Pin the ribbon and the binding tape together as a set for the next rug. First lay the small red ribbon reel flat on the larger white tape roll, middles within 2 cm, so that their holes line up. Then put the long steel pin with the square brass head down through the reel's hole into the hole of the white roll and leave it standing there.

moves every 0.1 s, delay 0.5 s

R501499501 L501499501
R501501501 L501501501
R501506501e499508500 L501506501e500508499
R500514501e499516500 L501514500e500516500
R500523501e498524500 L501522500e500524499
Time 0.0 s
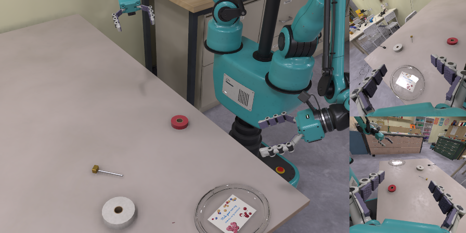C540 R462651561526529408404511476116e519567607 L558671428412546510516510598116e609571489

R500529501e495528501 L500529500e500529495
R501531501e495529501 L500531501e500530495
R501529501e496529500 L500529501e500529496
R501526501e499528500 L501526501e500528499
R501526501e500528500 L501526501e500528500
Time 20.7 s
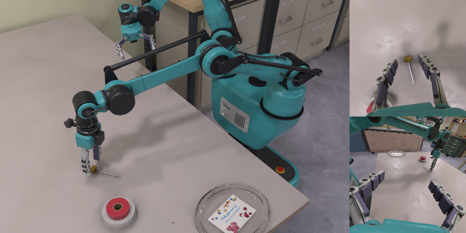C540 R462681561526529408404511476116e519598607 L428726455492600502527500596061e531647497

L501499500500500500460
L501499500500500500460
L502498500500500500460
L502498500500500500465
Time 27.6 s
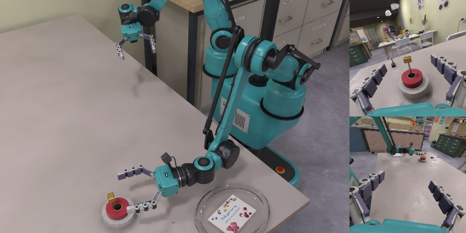C540 R462681561526529408404511476116e519598607 L462709412405503468468500595116e558631474

hold
hold
hold
hold
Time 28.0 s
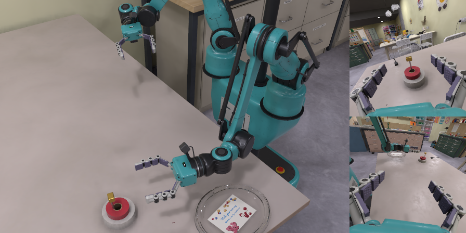C540 R462681561526529408404511476116e519598607 L474703415405503468468500595116e565623476

hold
L501498500
hold
hold
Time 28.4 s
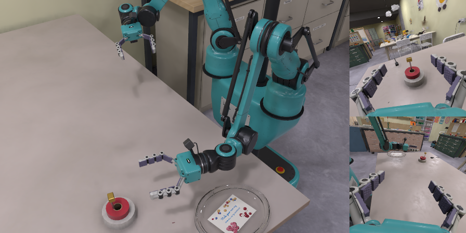C540 R462681561526529408404511476116e519598607 L477701417405503468468500595116e567620477

hold
hold
hold
hold
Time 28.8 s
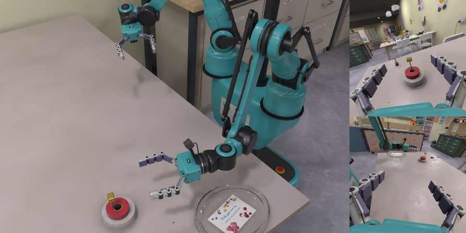C540 R462681561526529408404511476116e519598607 L477701417405503468468500595116e567620477

hold
hold
hold
hold
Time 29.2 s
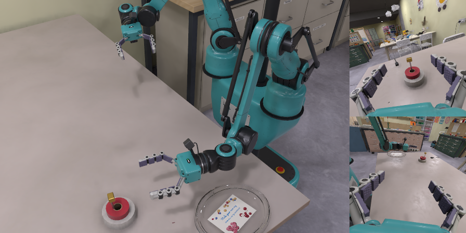C540 R462681561526529408404511476116e519598607 L477701417405503468468500595116e567620477

done
